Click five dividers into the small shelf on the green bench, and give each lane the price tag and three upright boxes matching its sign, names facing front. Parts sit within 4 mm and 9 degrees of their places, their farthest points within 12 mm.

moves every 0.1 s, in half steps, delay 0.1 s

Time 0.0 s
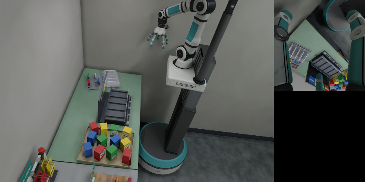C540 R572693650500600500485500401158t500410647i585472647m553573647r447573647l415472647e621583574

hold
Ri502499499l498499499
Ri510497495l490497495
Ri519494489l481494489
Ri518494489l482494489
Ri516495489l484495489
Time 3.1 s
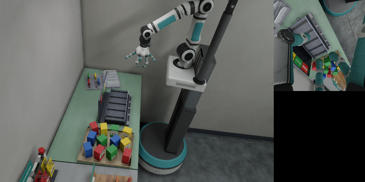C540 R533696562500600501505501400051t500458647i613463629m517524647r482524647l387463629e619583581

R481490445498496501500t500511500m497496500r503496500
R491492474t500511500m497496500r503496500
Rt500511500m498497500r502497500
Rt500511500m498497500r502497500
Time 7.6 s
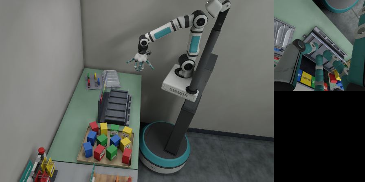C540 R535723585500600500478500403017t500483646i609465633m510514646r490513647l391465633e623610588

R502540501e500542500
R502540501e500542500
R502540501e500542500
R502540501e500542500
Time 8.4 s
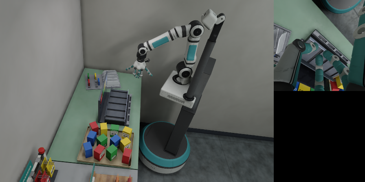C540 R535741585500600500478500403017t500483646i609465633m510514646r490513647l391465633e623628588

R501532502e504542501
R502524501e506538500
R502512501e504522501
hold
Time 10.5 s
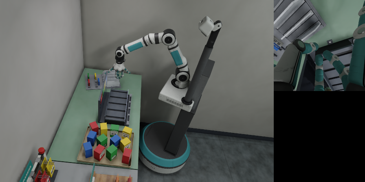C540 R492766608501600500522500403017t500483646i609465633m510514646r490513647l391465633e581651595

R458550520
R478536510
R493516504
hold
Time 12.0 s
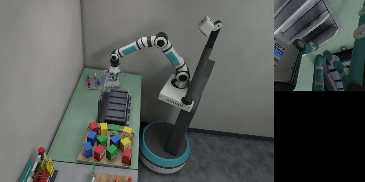C540 R483778611500600500523500403017t500483646i609465633m510514646r490513647l391465633e569661598

R502532501t500501500m499499500r501499500
R504520501t500504500m498496500r503496500
R502508501
Rt500504501m497496500r503496500
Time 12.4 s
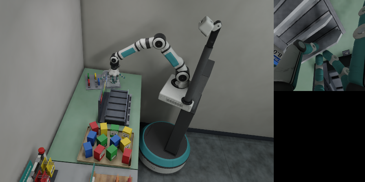C540 R483784612500600500523500403013t500485646i609465633m509512647r491511647l391465633e567663598

Rt500504501m497496500r504496500
Rt500504500m497496500r504496500
Rt500506500m496496500r505494502
Rm495494502r505494501
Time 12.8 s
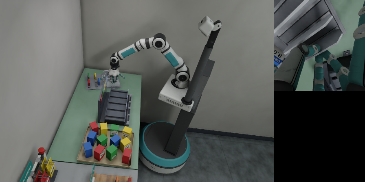C540 R483784612500600500523500403005t500490647i609465633m507508648r494508648l391465633e566664598

Rt500502498m495495500r503496496
Rt500505495i502499498m495495494r505494492l498499498
Rt500508494i498500502m494495492r506493492l502500502
Ri495501504m495496493r506494494l505501504
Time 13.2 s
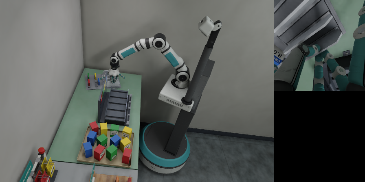C540 R483784612500600500523500403002t500490647i609465633m506506649r494506648l391465633e566664598

Rt500506497i494502505l506502505
R504488501i494502504l506502504
R504472501i496502503l504502503
R510452493i497501502l503501502
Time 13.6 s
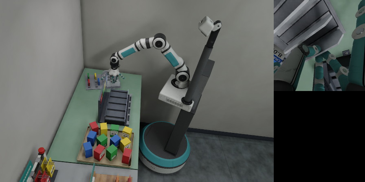C540 R483783612500600500523500403002t500491646i602467639m507507647r494507648l398467639e567663598

R523434479500502500500i495502503l505502503
R540428464500504500500
R555428451500504500500
R562434441498506501500i495501502l505501502
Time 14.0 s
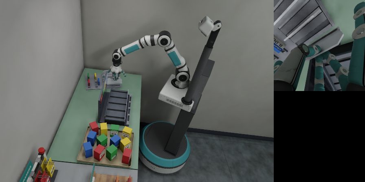C540 R489770606500600500521500402002t500491646i597469642m507507647r494507648l403469642e575656596

R565442434498506501500
R564450430499506498500i495501502l505501502
R562456425499506498500i496501502l504501502
R557466415499508498500
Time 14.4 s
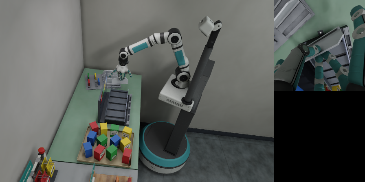C540 R502758592500600500517500401002t500491646i592470644m507507647r494507648l408470644e590646590

R551474409499508498500
R542482403499508498500
R530492400498508501500
R517498396498508501500
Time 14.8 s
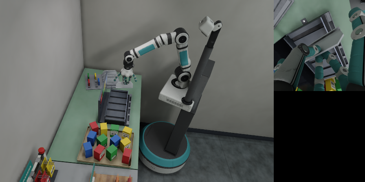C540 R511753572500600501511501401002t500491646i589471645m507507647r494507648l411471645e600642585

R506504395498508501500
R496508395498508499500
R488510397498506501500
R484510397500506500500
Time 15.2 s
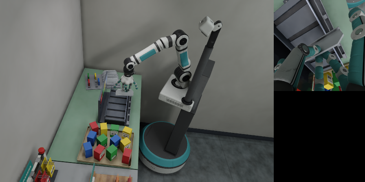C540 R512755549500600500505500400002t500491646i589471645m507507647r494507648l411471645e598643579

R480510398500508500500
R476512399498508501500
R474512399498506501500r505492495
R474510399498506501500
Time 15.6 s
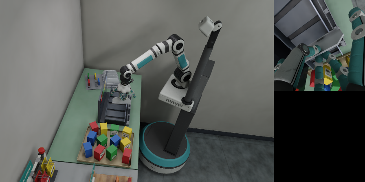C540 R507758527500600501500501400002t500491646i589471645m507507647r494507648l411471645e590649569

R473510404
R477512419498504501500
R484514442
R490510465
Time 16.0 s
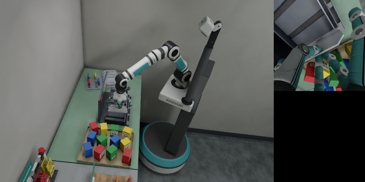C540 R501761508501600500496500400002t500491646i589471645m507507647r494507648l411471645e581657559

hold
hold
hold
hold
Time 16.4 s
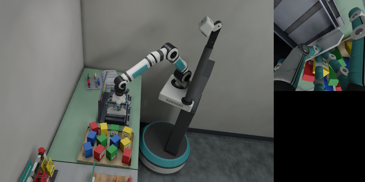C540 R500762505500600500496500400002t500491646i589471645m507507647r494507648l411471645e579660556

R499510498499500504500
R499522496500498508500
R495522497
R492514500501498504500
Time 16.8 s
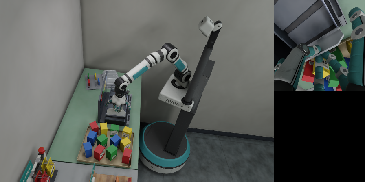C540 R499765504497600500497500400002t500491646i589471645m507507647r494507648l411471645e579660556

R492516502
R499522502
R504524501t500504498r506492494
R507522502
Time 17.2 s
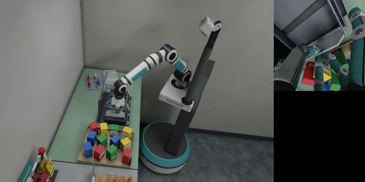C540 R498770504496600500498500400002t500491646i589471645m507507647r494507648l411471645e577662555

R504516501
R502514501
hold
hold
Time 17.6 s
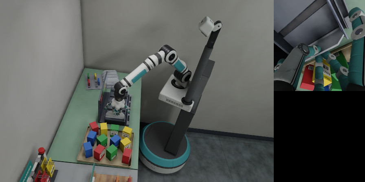C540 R498773504496600500498500400002t500491646i589471645m507507647r494506648l411471645e576663554

hold
R502500501t500507496i502500499m494493494r507490492l498500499
R502502501t500514491i504499498m489487490r511484487l496499498
R502510501t500522485m485482484r515479481
R502518501t500522484i501500500r515479481l499500500
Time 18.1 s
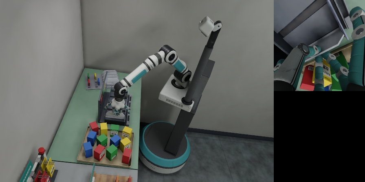C540 R498774504496600500498500400001t500492646i591470644m506506647r494506647l409470644e576663554

Ri498501501m485482484l502501501
Rt500521485
R502504501l503501501
R502494501
R502492501
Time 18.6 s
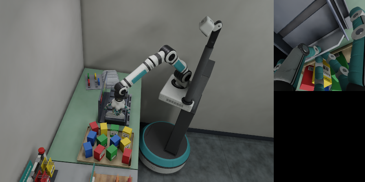C540 R498774504496600500498500400000t500492645i590471645m506506646r495506647l410471645e576663554

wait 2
R502496501t500511493m492491492r508489492
R502498501t500499500m500499500r500499500
Rm500501500r500501500
R502496501
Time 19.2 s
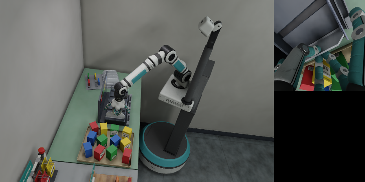C540 R498774504496600500498500400002t500491646i590471645m506507647r494506647l411471645e576663554

R503478503t500500499m500500499r500500499
R506458507t500499499m500500499r500500499
R522442525t500495499i501500499m502503499r498503499l498499499
R540442547t500494500i511496494m503505499r497505499l489496494
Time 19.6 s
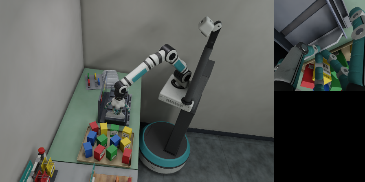C540 R498770505496600500498500400005t500490645i590471645m508508647r493508647l411471645e578661555

R557454569t500496501i516495490m502505500l487496492
R565470586t500498501i515495490r498504500l484495490
R562484597t500499501i512496491l486495490
R557490600i508497494l489496492
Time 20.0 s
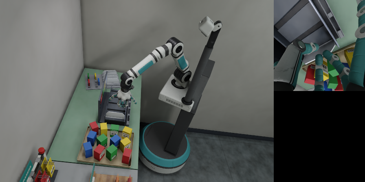C540 R511760521496600500498500400016t500484646i605466636m510513646r490513646l396466636e593648568

R547498607i506498495
R535502611l497499497
R517506614
R501508614i503499497
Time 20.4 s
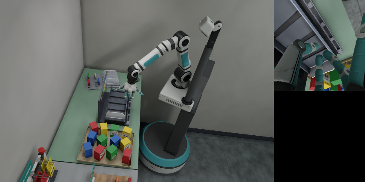C540 R519760540496600500498500400017t500483646i611464631m510513646r490513646l388463630e600643576

R482510613l497499497
R469510611
R455512606
R447512602502498499500i502499498
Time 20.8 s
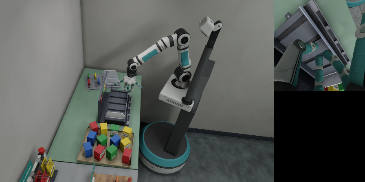C540 R516762564496600500498500400017t500483646i612464630m510513646r490513646l389464631e601642582

R442514597502492499500
R439514596502488499500
R437516594502486499500i500500499
R435516595500484500500
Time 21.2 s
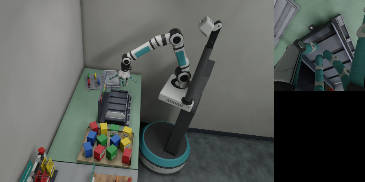C540 R503765585497600500503500400017t500483646i613463629m510513646r490513646l388464630e590646587

R438518596499484498500
R439520596501484498500i503499497
R445522594502484499500i504499496
R450524589500486500500i504499496
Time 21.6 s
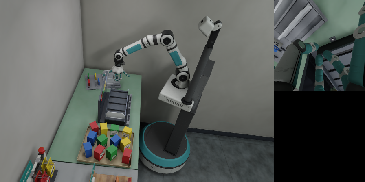C540 R489770606500600499514499401017t500483646i609464632m510513646r490513646l388464630e577654595

R464524570500490500500
R479522550i504499496
R492512525502498501500i504499496
hold
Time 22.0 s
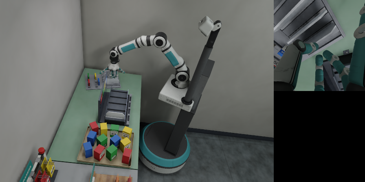C540 R481775621500600499522499402017t500483646i610464632m510513646r490513646l388463630e568663602

R502498499
hold
R502500501
R502514501
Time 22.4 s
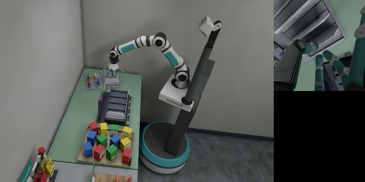C540 R480776622500600500522500403017t500483646i611464631m510513646r490513646l388463630e568663602

R502530501500498500500
R502536501
R502532501t500501500i502499498m499499500r501499500l499500499
R504520501t500505500m497496500r503496500
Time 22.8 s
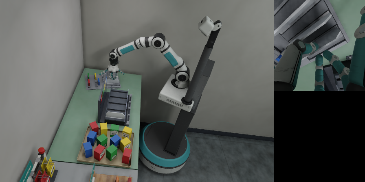C540 R480781622500600500523500403017t500483646i611464631m510513646r490513646l388463630e566665603

R502508501
Rt500505500m497496500r503496500
Rt500505500m497496500r503496500
Rt500505500m497496500r503496500
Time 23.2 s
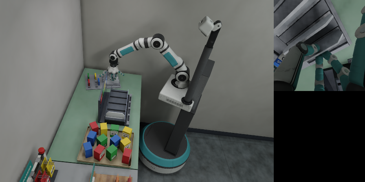C540 R480784622500600500523500403008t500488646i611464631m507510647r492510647l389464631e564667603

Rt500505500m496495501r504495500
Rt500501499m498498499r504495501
Rt500504497i501500499m496496496r504496496l499500499
Rt500508495i497501503m495494494r505494494l502501502
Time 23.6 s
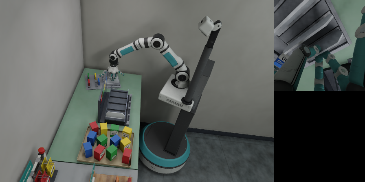C540 R480784622500600500523500403004t500491648i611464631m506508649r493508649l389464631e565666603

Ri494502505r505496494l506502505
R504496501t500509496i493502506m494494496r505495496l507502506
R504480499t500508496i493502505l507502505
R505462496i496501503l506502504
